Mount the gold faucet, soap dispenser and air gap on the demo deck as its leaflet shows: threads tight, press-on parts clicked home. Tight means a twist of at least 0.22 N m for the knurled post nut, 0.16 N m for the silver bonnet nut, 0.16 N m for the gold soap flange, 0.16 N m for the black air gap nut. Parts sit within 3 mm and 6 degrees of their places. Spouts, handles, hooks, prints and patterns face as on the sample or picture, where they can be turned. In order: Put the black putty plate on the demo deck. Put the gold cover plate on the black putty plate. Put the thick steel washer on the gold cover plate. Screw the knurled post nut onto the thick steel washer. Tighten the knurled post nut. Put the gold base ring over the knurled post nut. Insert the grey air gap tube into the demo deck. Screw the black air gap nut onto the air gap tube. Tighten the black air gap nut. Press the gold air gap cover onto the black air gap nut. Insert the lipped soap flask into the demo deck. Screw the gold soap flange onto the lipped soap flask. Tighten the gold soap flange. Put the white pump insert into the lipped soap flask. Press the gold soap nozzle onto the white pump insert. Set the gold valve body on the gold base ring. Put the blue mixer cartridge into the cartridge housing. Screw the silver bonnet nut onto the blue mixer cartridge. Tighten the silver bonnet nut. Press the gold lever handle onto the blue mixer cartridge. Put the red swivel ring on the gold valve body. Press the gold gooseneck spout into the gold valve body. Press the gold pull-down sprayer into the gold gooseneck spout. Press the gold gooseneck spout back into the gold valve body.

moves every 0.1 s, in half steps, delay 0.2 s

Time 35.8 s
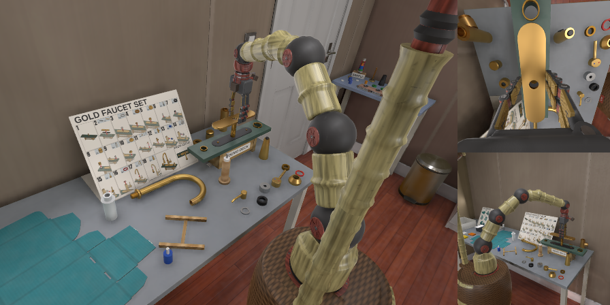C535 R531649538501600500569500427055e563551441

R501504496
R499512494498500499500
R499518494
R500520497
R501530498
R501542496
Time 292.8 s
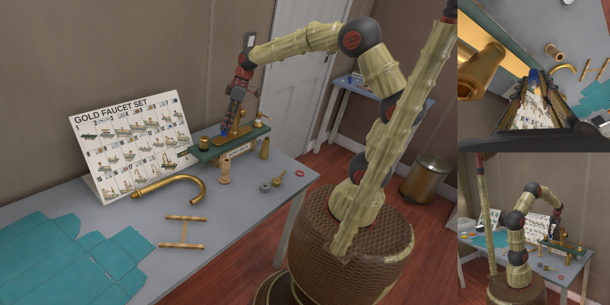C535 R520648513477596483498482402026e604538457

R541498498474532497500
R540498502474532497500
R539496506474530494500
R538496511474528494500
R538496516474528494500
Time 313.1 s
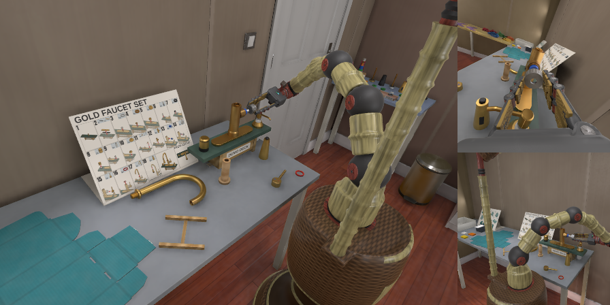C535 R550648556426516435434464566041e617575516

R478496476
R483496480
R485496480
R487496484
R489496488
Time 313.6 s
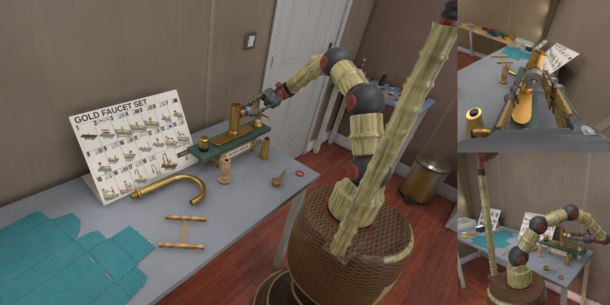C535 R545648550426516435434464566041e614572513

hold
R491498490
hold
hold
R491498490497498497500
R492498491494498495500
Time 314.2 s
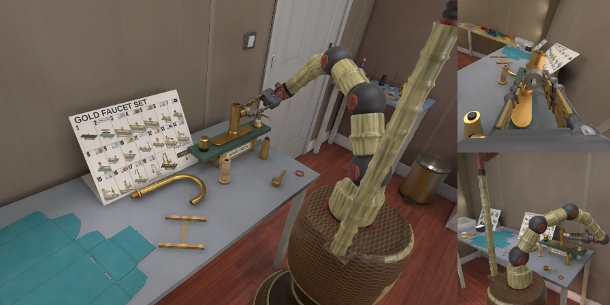C535 R545648550425517436435464567041e614571512

R492498491489498488500
R494498492483498483500
R499496494475498477500
R499496494472498474500
R499496494470498473500
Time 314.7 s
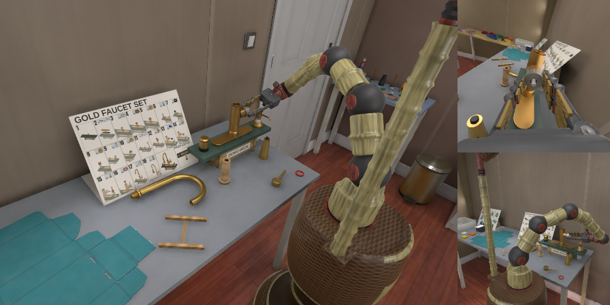C535 R544648550427517434432480570041e613572513

R499496494470500473500
R499496494472498471500
R499496494472498471500
R499496494469500472500
R499496494470500473500
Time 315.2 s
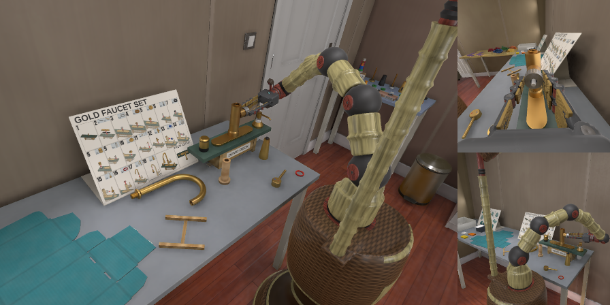C535 R543648550431517430431511571041e612573515

R499496494472498474500
R499496494475500477500
R499496494480500481500
R499496494484498484500
R499496494489500488500
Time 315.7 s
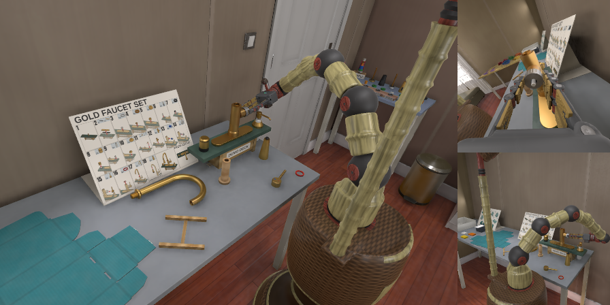C535 R543648550434515426437542565041e610576517

R499496494492500494500
hold
hold
R503496497
R503496500
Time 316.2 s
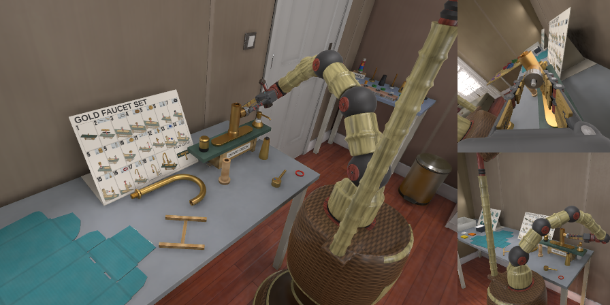C535 R543648550435514425440551562041e610576518

R504496501
hold
hold
R500496497
hold
hold
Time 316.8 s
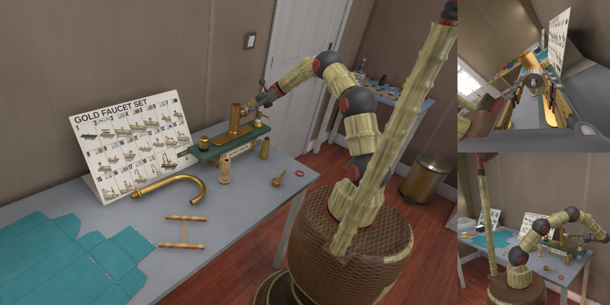C535 R543648550435514425440551562041e610577518

R501496498
R501496498500500500507
R503496500498502499500
R504496501497504495500
R506496499493508489500
R504496498487514484500
R503494497484518479500
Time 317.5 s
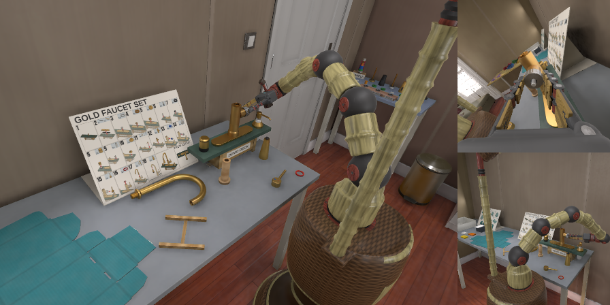C535 R543648550435514426442553561042e610576518

R501494496484516479500
hold
R501494496497504495500
hold
hold
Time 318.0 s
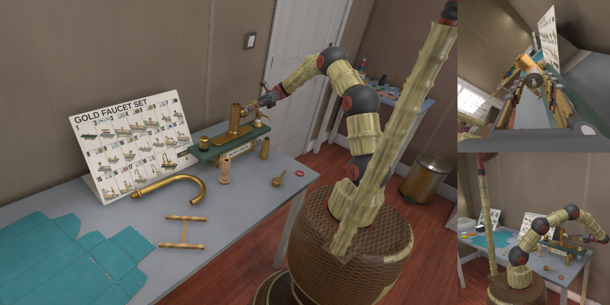C535 R544648550429515431456567560042e612573516

R500494497486504486500
R500494497469508469500
R500494497451512449500
R500494497439516436500
R503496497433516431500
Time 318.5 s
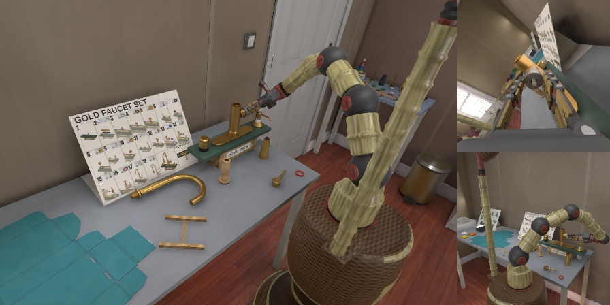C535 R544648550429515431468581550042e612572516

R503496497431516430500
R501496496431516430500
R501496496433514431510
R501496496442512441508
R500496497459508458500
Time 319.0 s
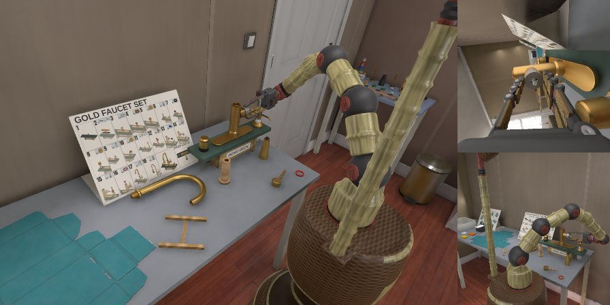C535 R544648550428515432527596492043e612571516

R500496497494502492500
R500496497526494525500
R500498497555488553500
R500498497572484570500
R500498497581482578500
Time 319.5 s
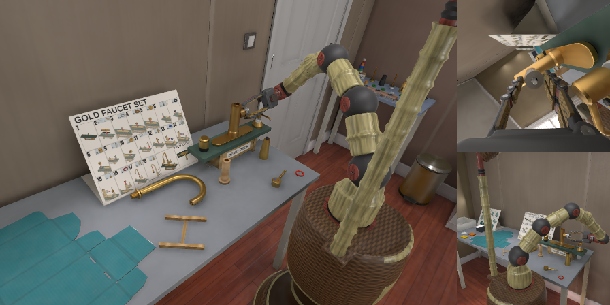C535 R544648550428515432537591482051e612571517

R500496497583482579500
R500496497580484579500
R501496496580484579500
R501498496580484579500
R500496497583482579500
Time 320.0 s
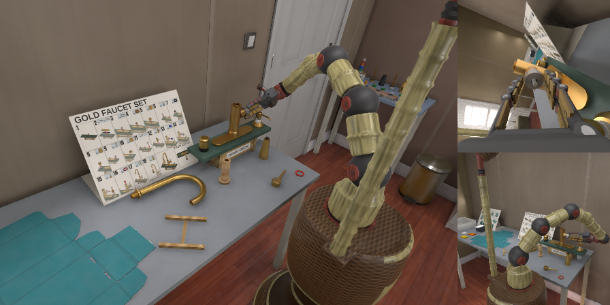C535 R544648550429515432471582549051e612572516

R500498497581482578500
R500496497581482578500
R500496497580484579500
R500496497581484580500
R501498496580482579500
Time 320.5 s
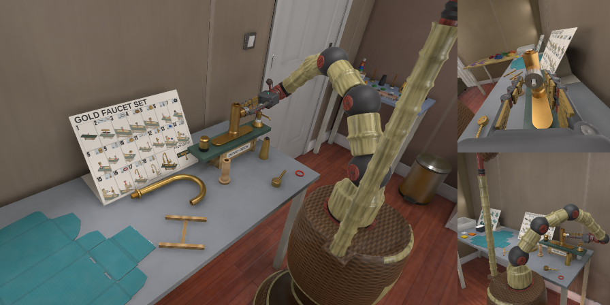C535 R544648550429516432430497572051e613573515

R500496497581482578500
R500496497581482578500
R500496497581484580500
R501498496580484579500
R500496497581484578500
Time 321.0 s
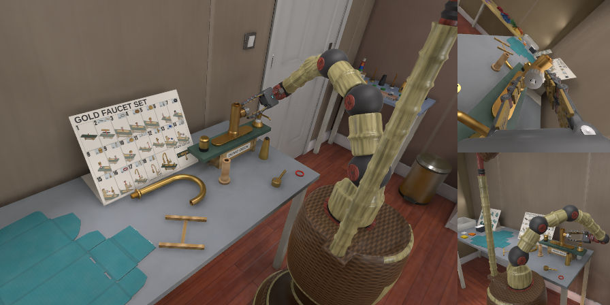C535 R544648550429515432461410520051e613575514

R500494497581482578500
R500496497581482578500
R500498497580482579500
R500496497581484580489
R500498497581484580500
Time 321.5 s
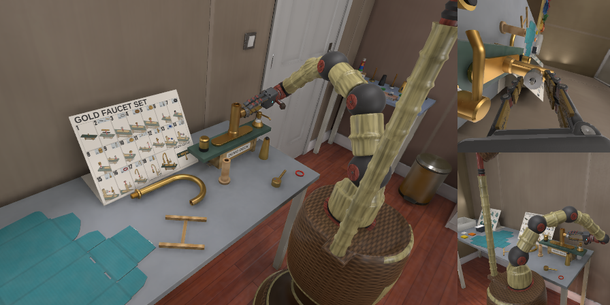C535 R544648550429515431528417452051e613577513

R500496497580484576500
R500496497567486563500
R500496497551490548500
R501498496528494529500
hold
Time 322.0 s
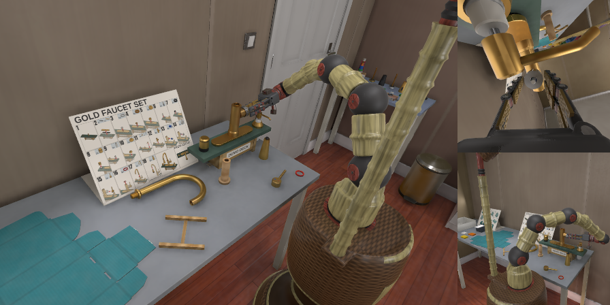C535 R544648550429516432566482427045e613579511

hold
R501496496500500500497
Re497518503
hold
hold
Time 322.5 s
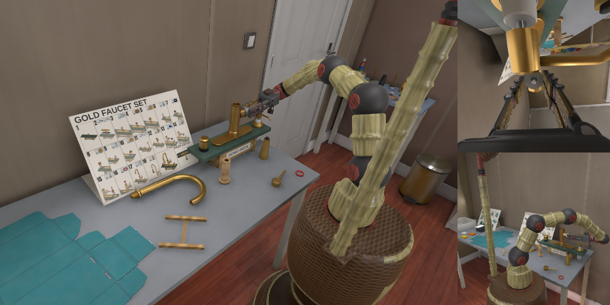C535 R543648550428515432568495427042e614579511

hold
R501496496484502482500
R501496496464506462500
R501496496442512444500
R501498496428516430500
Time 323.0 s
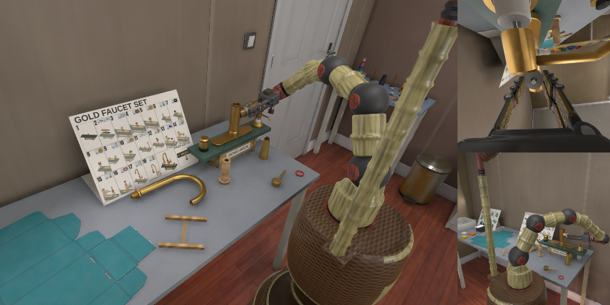C535 R543648550429516431563472428042e613579511

R503498497422518422500
R503496497420518421500
R501496496420518421500
R501496496420516421500
R501496496421516419500
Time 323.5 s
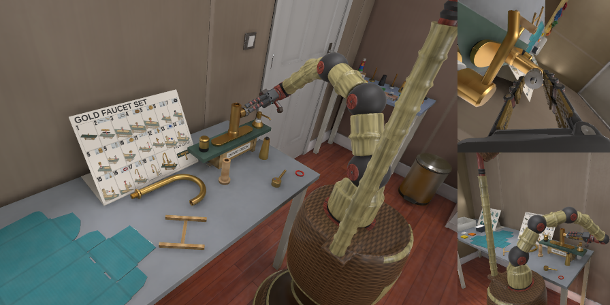C535 R543648550428515432511406468043e613577513

R501494496421516419500
R501494496420518421500
R501494496420516421500
R501494496419516422500
R499494494417516421500
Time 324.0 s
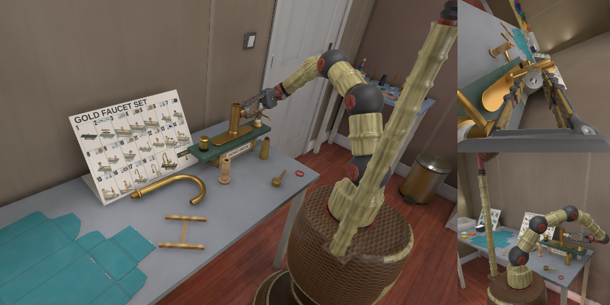C535 R544648550429516432448423537042e613574514

R499494494417518421500
R499494494420518421500
R500494497422518422500
R500494497420518424500
R501496498420518424500
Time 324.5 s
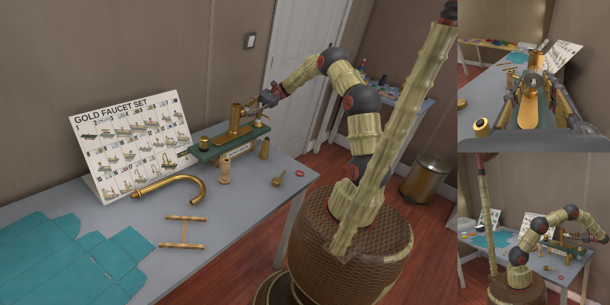C535 R543648550429516432431501572042e612572515

R501496498422518422500
R501494498420518421500
R500494497420520421500
R500494497422520422500
R500496497423518421500
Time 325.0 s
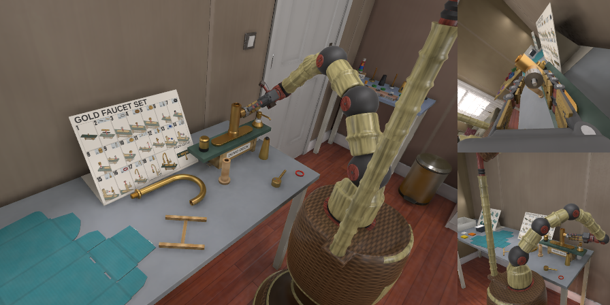C535 R544648550429515431478588541043e612572516

R500496497423516421500
R500496497425516422510
R500496497436514434508
R500496497453510453500
R500498497491502490500
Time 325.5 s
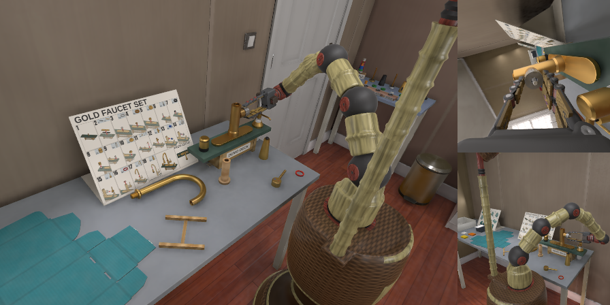C535 R543648550429515432539590479044e612571517

R500498497526494525500
R500498497556488554500
R501496496572486570500
R500496497580484579500
R500496497581482580500
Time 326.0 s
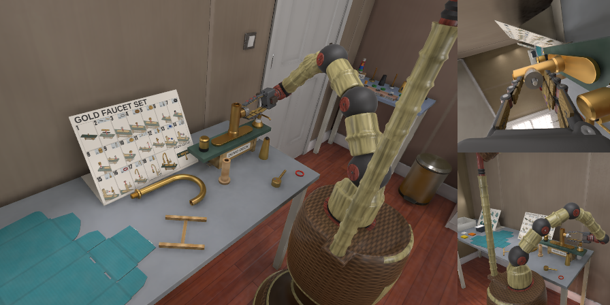C535 R543648550428516432507599515051e612571516

R500498497583482579500
R500496497581484578500
R501496496580484579500
R501496496581482580500
R500498497583482579500
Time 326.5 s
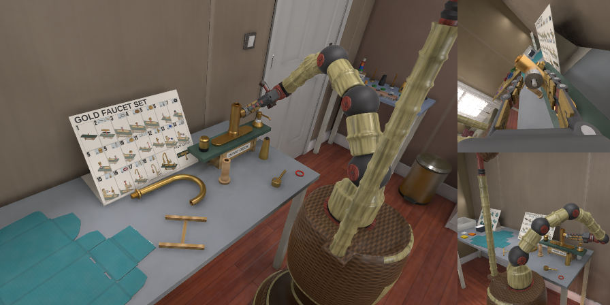C535 R543648550428515432449555566051e612572516

R498496499583482579500
R500498497580482579500
R500496497580482579500
R501496496580484579500
R501496496581484580500
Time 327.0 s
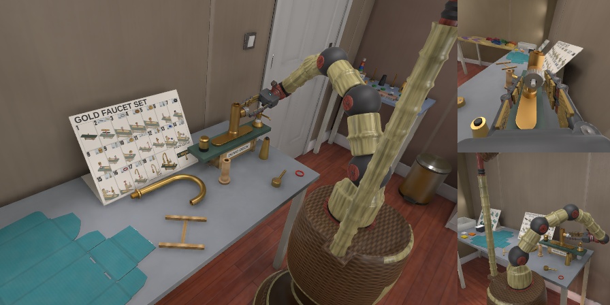C535 R543648550429515431432460561051e612573515

R501496496583484579500
R500496497583482579500
R498496499581482578500
R500498497580482579500
R500496497581484580500
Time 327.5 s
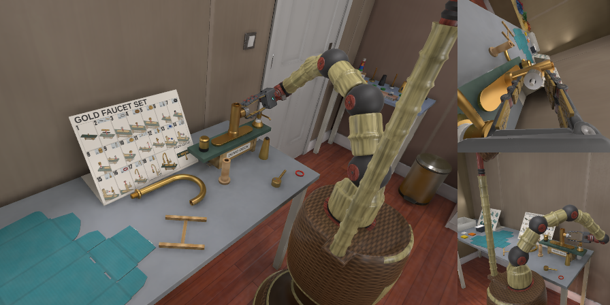C535 R543648550429516432486401492051e613575514

R501496496581484580500
R500496497583484579500
R500498497581482578489
R500496497581482578500
R500498497580484576500
